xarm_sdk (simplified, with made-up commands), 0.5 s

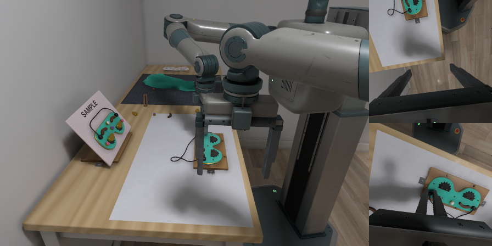R 420 -2 38, 0 0 -100, -1 100 0, 15. L 457 424 183, 0 0 -100, -97 24 0, 128. Base. Camera 621 823 516, -13 -88 -47, -99 15 0
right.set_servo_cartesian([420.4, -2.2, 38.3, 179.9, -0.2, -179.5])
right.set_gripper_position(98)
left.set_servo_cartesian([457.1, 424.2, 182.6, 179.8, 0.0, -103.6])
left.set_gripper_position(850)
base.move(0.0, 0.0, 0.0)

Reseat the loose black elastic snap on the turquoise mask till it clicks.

right.set_servo_cartesian([420.5, -2.2, 52.4, 179.9, -0.2, -179.5])
right.set_gripper_position(0)
left.set_servo_cartesian([457.2, 424.3, 182.7, 179.8, 0.1, -103.6])
